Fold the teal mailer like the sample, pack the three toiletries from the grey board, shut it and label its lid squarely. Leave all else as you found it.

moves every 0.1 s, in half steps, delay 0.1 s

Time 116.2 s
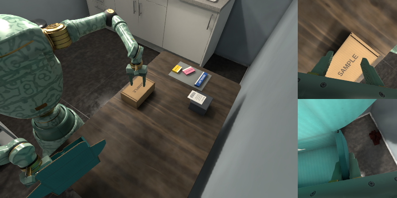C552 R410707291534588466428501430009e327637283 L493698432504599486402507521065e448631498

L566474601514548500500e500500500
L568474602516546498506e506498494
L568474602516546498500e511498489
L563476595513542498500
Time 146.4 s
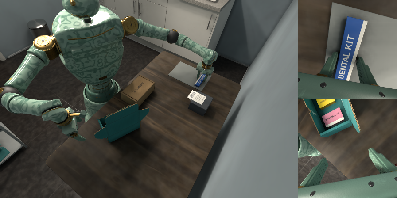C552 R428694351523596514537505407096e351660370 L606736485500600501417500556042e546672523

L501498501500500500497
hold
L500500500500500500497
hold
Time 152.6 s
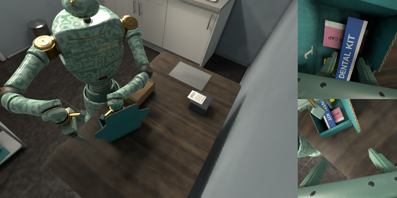C552 R427694350523596514537505407096e351660370 L465732384500600500448500585047e502686446

R497460503e496454510 L500462500499500499500e503442503
R499446504e499442510 L499448501e501426504
R499446504e503442508 L499446504e500430503
R500452500e503448508 L500452500e497438506
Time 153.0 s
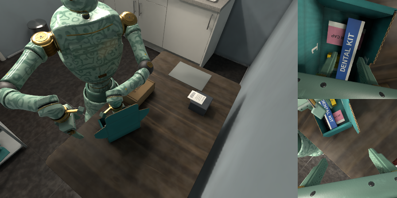C552 R427687351524596514537504407096e350651372 L465725384501600499448501586047e502676446

R500462500e502456510 L501460499e493446507
R500462500e504458510 L499462501e490450507
R500460500e504456510 L499460501e490450507
R500468500e504458510 L499466501e489454509
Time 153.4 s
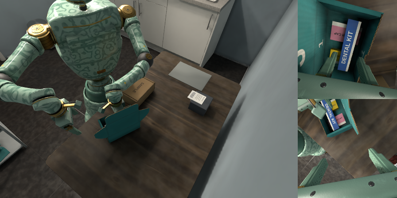C552 R427677351524596514537504407096e351641374 L465716384501600500448500586047e501663447

R500484500e503472508 Le489468509
R500496500
hold
hold
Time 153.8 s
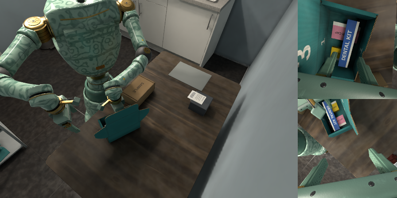C552 R427673351524596514537504407096e351635375 L465712385501600500448500585047e498656448

R500496500500500500500
R500496503500500500478
R514508500496494504500 L518492510496498507500
R538528495490486513460 L546488525490498518500
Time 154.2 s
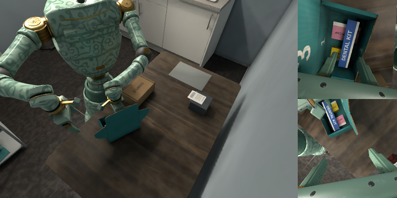C552 R427673351524596514537504407095e352635375 L465712384500600500448500585047e499657448

R558540492486480517478 L568480539486500526500
R562542494486478517485 L577468544483500528497
R561536492487484516500 L575462546483500528497
R562532494489492511500 L573460546483500528500
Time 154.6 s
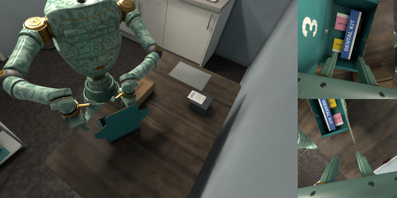C552 R438681349512599509548502413040e366637374 L477708391484598490447500585044e516660462

R549520498492496509500 L577460542483500528500
R524508501 L581462534482502530500
L581464512482502530500
L582468485482500530496
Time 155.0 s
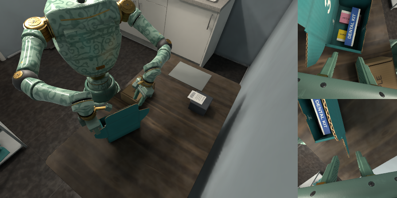C552 R448686348505600504552501415040e379638375 L494700400464591478448500585044e531662481

L582472462483500528500
L581478451485500527500
L559484460488500521500
L524492481
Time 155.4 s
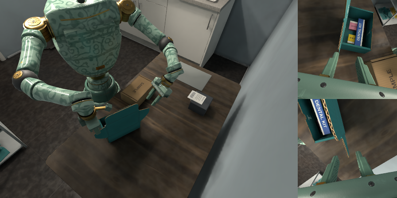C552 R448686348505600504552500415040e379638375 L512694394445577468448499585040e532662482

L503496497
hold
R499500501
R500514503 L493510496
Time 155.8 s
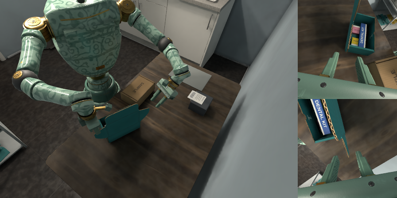C552 R448686348506600504552500415040e379638375 L515693392442574465448499585040e531661480

R503536506500498500500 L480524489
R506550508 L472534486500498497500
R506554508499498499500 L470538485
R503538508 L472538486
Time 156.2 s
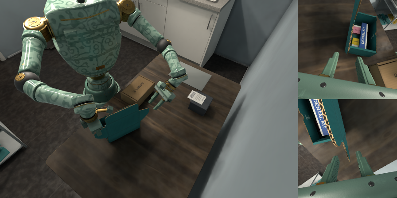C552 R448693349505600504553501415040e379642376 L512697390443574465447500585040e529663479

R501516504501500499474 L472536486499498499474
L479526490
R499498501500500500500 L490512496
hold
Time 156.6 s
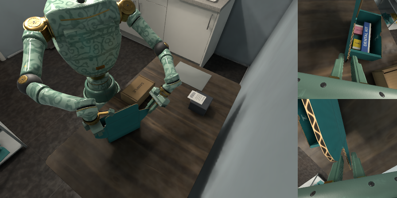C552 R449698350506600504553500415014e379645376 L506705387444575464447500585014e525667477

R499498501500500500486 L499498501500500500486
hold
R500500500
R497500506499516499500 L497498506500484500500
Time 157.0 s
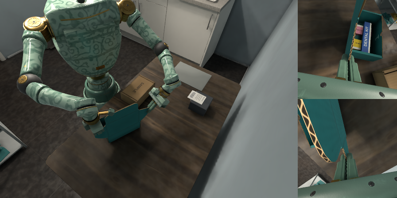C552 R449698350506600504553500415002e379645376 L506705387444575464447500584002e525667477

R495500514499544499500 L489498514500458500500e513532561
R492500523499564499500 L480500523500438500500
R493500527499572499500 L475500523500428500500
R496500530499574499500 L471500519500426500500
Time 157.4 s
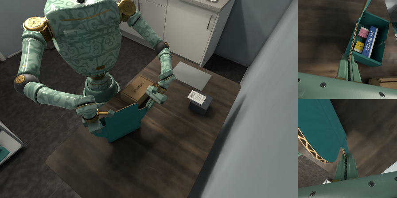C552 R448698353507600502528500404002e376644376 L504705389456575450426501567002e527673488

R499500530497574497500 L466502517499428501500e481538534
R503502528496576496500 L463502512497428500500e458550512
R507502530497576494500 L462502508497426500500e439556491
R510502527497572494500 L465504502496428501500e422558474
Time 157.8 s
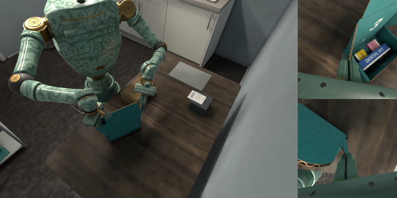C552 R447698359508600496473498404002e372642375 L497705393490574433402503517002e523681496

R514502525496570493500 L466504498494430503500
R516502524496568493500 L467504493494434503500
R517502522494566492500 L469504492493436501500
R514504522490558487500 L472506495487444499500
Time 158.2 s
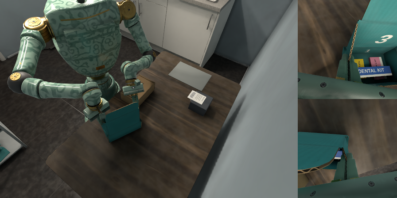C552 R450699364508599490428499431002e373640375 L491706392526571434407502464002e504693490

R510508521486546483500 L475510497482454496500
R502512521479528482500 L479514504477474492500e470512505
R495518520473508482500 L485518510473494485500e514506525
R489522520467496482500 L490522513471504481500e536502535
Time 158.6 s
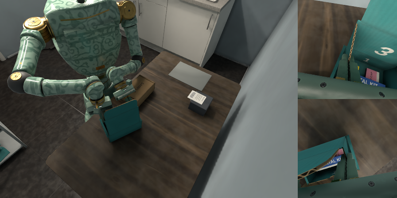C552 R451700368513597477409503460002e373640375 L486708392551560438424497435002e489698487

R488524521466492483500 L493522513471508478500
R487524519470492485500 L494520511474508478500
R492522514473492488500 L494520509477506480500
R494516511483494492500 L496514504484504485500
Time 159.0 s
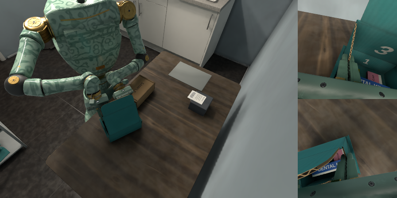C552 R449704372526586456410505456002e366646376 L485712395556537426421495438002e495698494

R497510506
R500504503500498500500 L497500500500502497500
hold
R501504501501498501514
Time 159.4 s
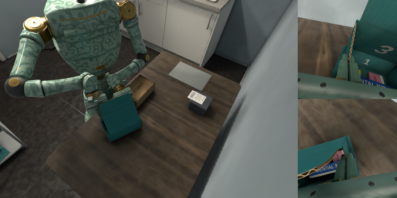C552 R448706373531580449411505454002e364649376 L484714395557528423420495440002e496698496

hold
L499500499
hold
hold
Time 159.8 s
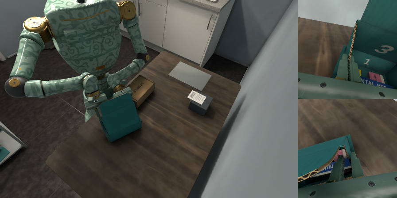C552 R448707373531581450412505453016e364650376 L484714395556529422420495440002e497698496

R493476513500498503500
R482438533501492507508
R482420536503474514500
R488424527504454521506
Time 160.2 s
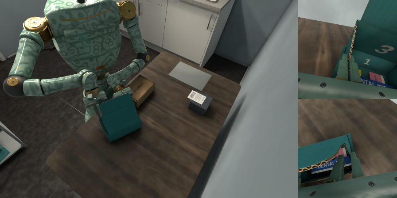C552 R446701376531582451413503451024e363647376 L484714395556529422420495440002e497698496

R496432516507442527500
R502436513507438530508
R511438506507436530500
R521444498506436528509
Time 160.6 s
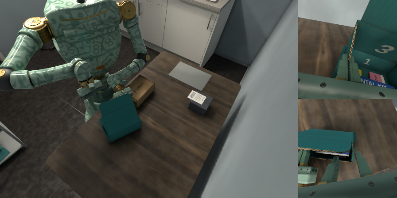C552 R445686381532589467439492421038e360635374 L484714395556529422420495440002e497698496

R531450491506438528500
R539454485506438528511
R548462482506438528500
R554476482506436528512
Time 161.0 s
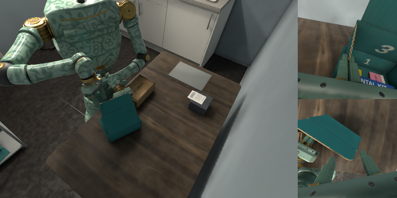C552 R451675379524596484483488402058e367627373 L484714395556529422420495440002e497698496

R561490484506436528500
R568502482506438528506
R568524488505446524500
R562550496503460517500
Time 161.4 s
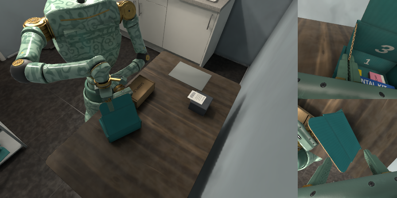C552 R464672375508600498532495405076e388625376 L484714395556529422420496440002e497698496

R536556515502476510500
R500544534
R479538541
R475546540
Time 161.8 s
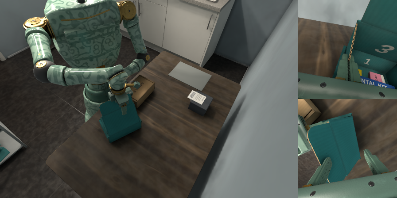C552 R472682378500600501551501414076e400630381 L484714395556529422420496440002e497698496

R482560527
R492568511
R500562497
R504554487497500500478
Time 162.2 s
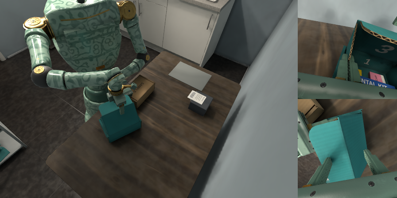C552 R469693384500600501551501414075e396637380 L484714395556528422420496441002e497698496

R505540486494500497500
R506524489489500494464
R506508491487500493500
R503506494490500493500
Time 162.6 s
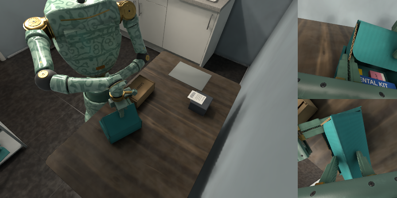C552 R470701381502600497551497414040e397642381 L485714395557529423420496440002e496698495

R503506494491500494500
hold
hold
L497498503499502501511
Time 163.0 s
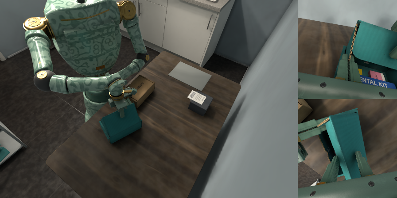C552 R470702381505600492551490414039e396643381 L485714395557529423420496440002e496698495

hold
hold
hold
hold
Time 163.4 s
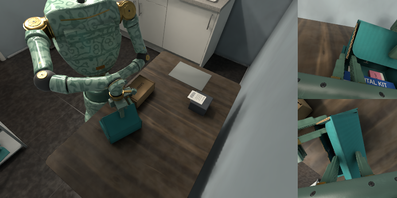C552 R470702381505600492551490414039e396643381 L484714395556529422420496440013e497698496

L492468520
L481420551500498500505e499506527
L504416568
R499510499500502500497 L546448565499500499506
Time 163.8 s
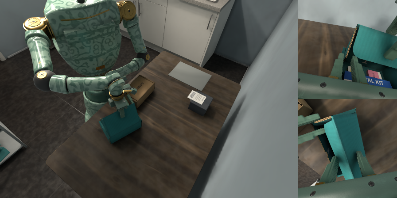C552 R471701381506599492551490415040e395642381 L483707400556529423420496440018e497699498

R500516503490500496500 L581486554507504493500e574474561
R503524508474494486500 L593502551520508488506e591458558
R502530516466494481500 L590508548531514483500e593444554
R496530518464496476500 L584514546538518478505e587434549
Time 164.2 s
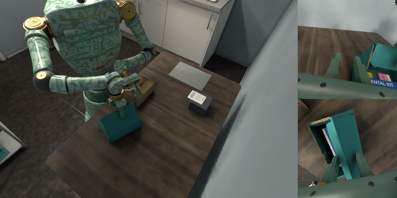C552 R471703381510598483552480417038e394644380 L496701413555532423418503443030e510694511

R492532517464498476500 L581516540542520477500e580428542
R492534517464500476500 L580516542545520477506e573424537
R493536513464500476500 L580506542545518477500e565418536
R494536511464498476503 L581498543544518478506e557414533
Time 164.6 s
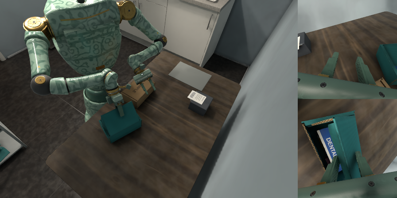C552 R469709385526587457547450427039e389650380 L514704422550547427414532461041e528678521

R496526510481498487500 L580494544544520478500
R494514509509500506503 L580494544544520478505
R496504507528500517500 L581490543542520477500
R494502506533500521507 L581490543544520475506
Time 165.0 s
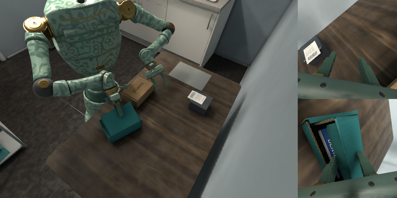C552 R468714387533578447542438434047e388656382 L531703432549561437417554488052e539660529

R493502507537502522500 L583490544544520475500
R492500509540502525513 L583490544544520478506
R489500514538502524500 L583490544545520477500
R489500520531500519512 L583490544544520475500
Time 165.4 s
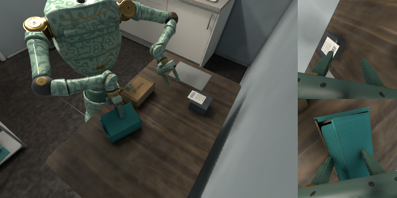C552 R467714388519593470550464421068e389651381 L549702441551570451428566520064e542647536

R489504520524500515500 L560492533531514483500
R487510519517500511500 L527494515514506491500
R487518516511500508500
R490522510507500504500
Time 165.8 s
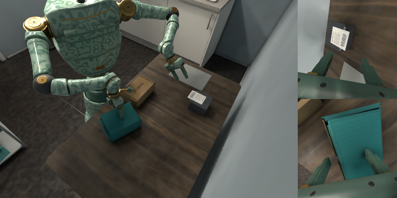C552 R465714392508599488553485417081e391650381 L561700448555574462439567542064e542642538

R493524507506500503500
R494524506504502504500 L499500501
R496520504
R497512503501500501500
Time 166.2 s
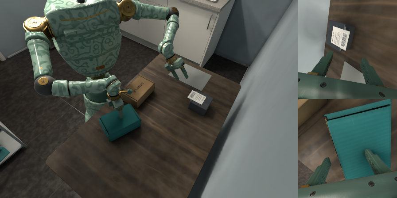C552 R464718394506600492553490416081e391652382 L561700448556574462439568542064e542642538

hold
hold
R497468494501500501495 L515524487487498482486
R496436484506500500475 L528550474474498461472
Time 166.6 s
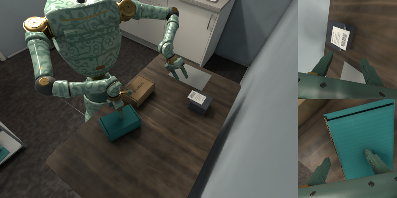C552 R464720394505600492554491416081e391653382 L561700448556574462439568542064e542642538

R492434462508500497500 L532560470468500452500
R485450441513500496478 L531558471466500452487e483574469
R482458429516500496500 L529554470467500454500
R484464434516500496500 L529548470471500458500
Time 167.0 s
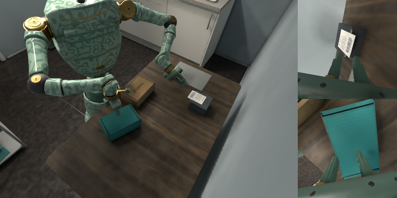C552 R462708387507600498554495416034e387646378 L568712442575544450463590525024e540655533

R490476459 L528534474480500472500
L528520477490500485500
R500498500500500500500 L531508480496500493500
L528504483497500497494
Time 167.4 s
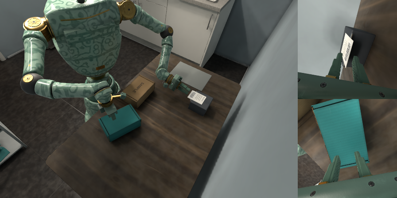C552 R460702377509599506554500416034e383644377 L575719436582519445484598511024e535668526

L517502488499500499500
hold
hold
L499498501500500500482
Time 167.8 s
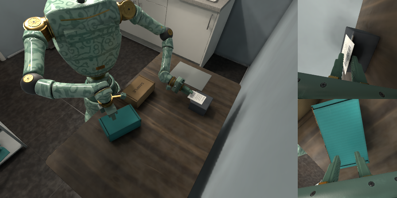C552 R460702377509599506554500416034e383644377 L579720434582517445486599510018e535669523

hold
hold
hold
L490470507
